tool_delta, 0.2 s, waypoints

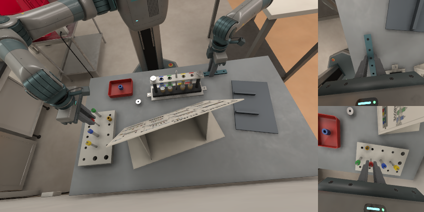R -356 560 240, 0 100 0, 7 0 -100, 16. L 216 646 528, 0 100 1, 7 1 -100, 23. Camera 659, -9 88 46, 99 10 0

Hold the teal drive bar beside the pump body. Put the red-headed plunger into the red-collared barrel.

R500500501500500500484 L501500496499500500490
